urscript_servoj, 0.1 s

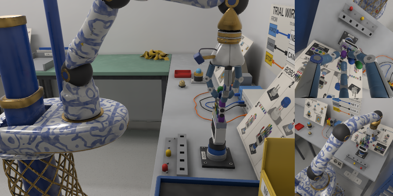R joints 33 32 16 72 -9 79 -102, 544 -202 1040, -2 1 -100, 8 100 1, 25, tips 0 -20 146, 18 11 147, -18 11 146. Torso joints 500. Base. Camera 378 -903 1311, -7 93 -37, 100 6 -4
servoj([0.5724, 0.5621, 0.2859, 1.2481, -0.1542, 1.3759, -1.7881])
rq_move(210)
set_thumb([0.000, -0.020, 0.146])
set_index([0.018, 0.011, 0.147])
set_middle([-0.018, 0.011, 0.146])
set_torso([0.500])
set_base([0.000, 0.000, 0.0000])

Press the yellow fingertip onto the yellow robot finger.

servoj([0.5605, 0.5435, 0.2678, 1.1963, -0.1363, 1.4433, -1.6999])
rq_move(209)
set_index([0.017, 0.011, 0.147])
